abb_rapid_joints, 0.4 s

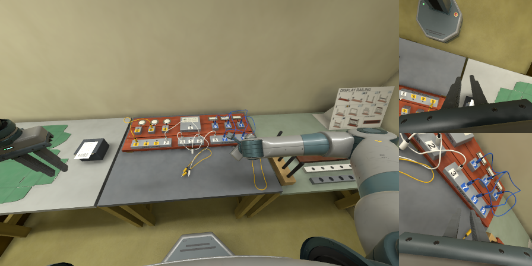R joints 68 50 -97 131 -157 87 48, 573 -251 93, 63 -12 -77, 47 -73 50, 26. L joints 102 88 -94 129 -84 96 -113, 394 466 262, 0 0 -100, -42 91 0, 26. Torso joints 757. Base. Camera 134 -5 682, 69 -5 -73, -8 -100 0
T_ROB_R: MoveAbsJ [67.7,50.0,-96.9,131.5,-156.6,87.3,47.9], vmax, fine, tool0;
T_ROB_R: g_MoveTo 25.8;
T_ROB_L: MoveAbsJ [102.5,87.5,-93.7,129.5,-84.3,96.1,-113.0], vmax, fine, tool0;
T_ROB_L: g_MoveTo 25.6;
Set_torso [756.7];
Set_base [0.0,0.0,0.0];

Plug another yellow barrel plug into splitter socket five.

T_ROB_R: MoveAbsJ [58.3,59.7,-88.8,130.1,-158.8,79.0,72.1], vmax, fine, tool0;
T_ROB_L: MoveAbsJ [102.4,87.5,-93.8,129.5,-84.3,96.1,-112.9], vmax, fine, tool0;
Set_base [0.0,-0.1,0.0];
